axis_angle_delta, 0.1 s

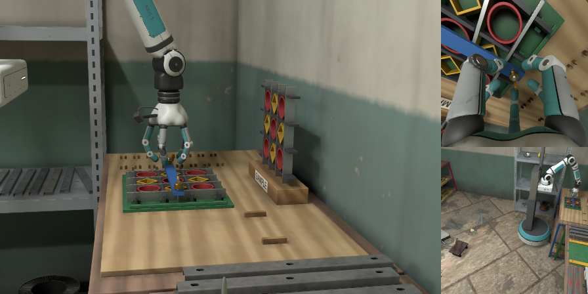R 521 201 72, -1 0 -100, 37 93 0, 55, tips 0 -36 146, 33 -11 146, 20 28 146, -21 29 146, -34 -11 146. Base. Camera 396 -1246 414, 18 96 -21, 98 -18 1

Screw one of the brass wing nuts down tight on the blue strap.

position: -0.1 -0.1 -0.2; rotation: -0.53 -0.77 -0.36 0.1; gripper: 5.4; thumb: 0.0 0.1 0.0; index: 0.0 0.0 0.0; middle: 0.1 0.1 0.0; ring: 0.0 0.1 0.0; little: 0.0 0.0 0.1
base: 0.0 0.0 0.0
